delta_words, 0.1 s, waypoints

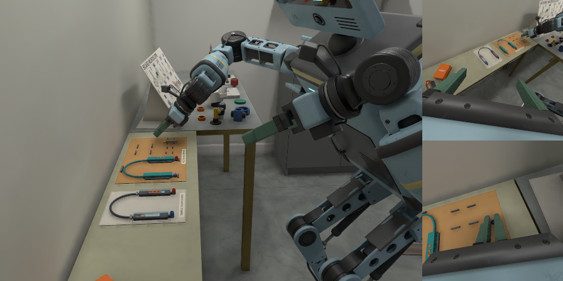R -192 472 1133, -70 71 1, 1 0 100, 9. L 102 235 565, -64 59 50, 66 10 74, 110. Base. Camera 504, 0 41 91, 100 1 0

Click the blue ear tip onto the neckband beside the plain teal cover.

R right 22 up 22 near 65 tipaway 0 close 9 L right 0 B500500500
